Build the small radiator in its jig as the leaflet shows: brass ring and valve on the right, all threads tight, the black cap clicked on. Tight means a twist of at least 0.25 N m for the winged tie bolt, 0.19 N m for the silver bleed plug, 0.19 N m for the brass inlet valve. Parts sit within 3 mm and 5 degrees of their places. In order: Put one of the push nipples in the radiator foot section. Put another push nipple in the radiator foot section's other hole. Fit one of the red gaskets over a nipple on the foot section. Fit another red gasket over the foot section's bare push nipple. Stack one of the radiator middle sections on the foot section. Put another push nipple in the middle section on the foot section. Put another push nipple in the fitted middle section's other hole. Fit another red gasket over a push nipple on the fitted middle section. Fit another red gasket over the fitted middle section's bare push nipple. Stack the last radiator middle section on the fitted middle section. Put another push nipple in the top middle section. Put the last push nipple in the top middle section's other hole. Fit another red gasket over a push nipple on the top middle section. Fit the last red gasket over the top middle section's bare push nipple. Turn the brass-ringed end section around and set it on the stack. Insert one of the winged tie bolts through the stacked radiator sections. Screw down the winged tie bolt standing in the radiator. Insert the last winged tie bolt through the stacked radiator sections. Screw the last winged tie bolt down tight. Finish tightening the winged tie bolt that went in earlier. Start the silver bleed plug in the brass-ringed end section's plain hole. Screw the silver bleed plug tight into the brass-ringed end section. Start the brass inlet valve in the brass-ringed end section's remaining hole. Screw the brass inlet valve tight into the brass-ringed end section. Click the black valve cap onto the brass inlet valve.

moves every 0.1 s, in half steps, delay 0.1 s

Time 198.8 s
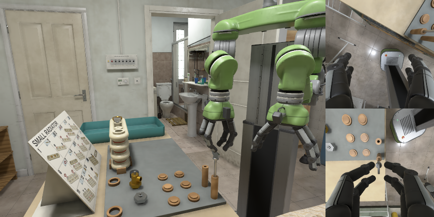C512 R542566393500600500597500524020t519482647i518518647m482518647r482482647e567513465 L583565373500600500437500578126t518574647i518426647m482426647r482574647e632529427

hold
R498500504
R496500505
hold
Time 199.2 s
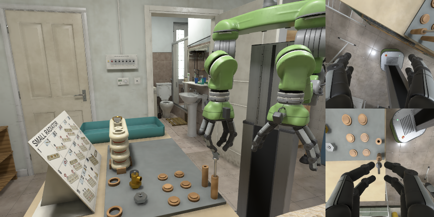C512 R541566393500600500597500524020t519482647i518518647m482518647r482482647e567514466 L583565373500600500437500577126t518574647i518426647m482426647r482574647e632529427

hold
hold
hold
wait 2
R500514503500498500500
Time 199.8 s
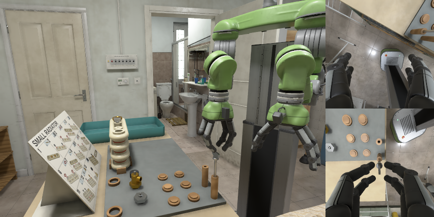C512 R541566393500600500597500524020t519482647i518518647m482518647r482482647e567514466 L583565373500600500437500578126t518574647i518426647m482426647r482574647e632529427

R500528503498496501500
R500532503
R500524503500498500500t500503500i500497500m500496500r500504500
R500512503t500505500i500494500m500494500r500506500
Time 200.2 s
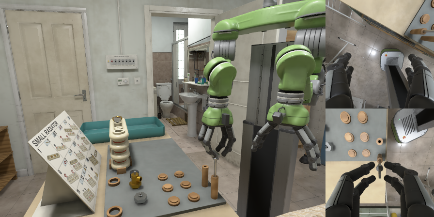C512 R541571393500600500597500526020t519482647i518518647m482518647r482482647e567516466 L583565373500600500437500578126t518574647i518426647m482426647r482574647e632529427

R501506504t500505500r500506500
Rt500505500i500494500m500494500r500506500
Rt500505500i500494500m500494500r500506500
Rt500505500i500494500m500494500r500506500
